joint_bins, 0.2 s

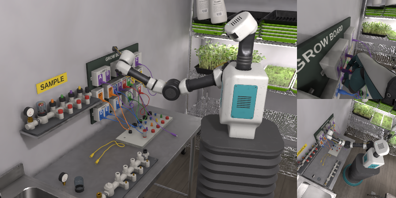R joints 61 9 54 -40 -92 106, 650 -449 327, 52 -20 -83, -36 -93 0, 0, tips 17 36 106, 18 57 109, 7 45 63, -10 44 56, -22 41 51. Torso joints 430. Base. Camera 177 1337 975, 15 -90 -40, -99 -17 0

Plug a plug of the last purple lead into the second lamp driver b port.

132 127 121 125 127 134 0 128 128 128 128 128 128 128 128 128 128 128 128 128 128 128 128 128 128 128
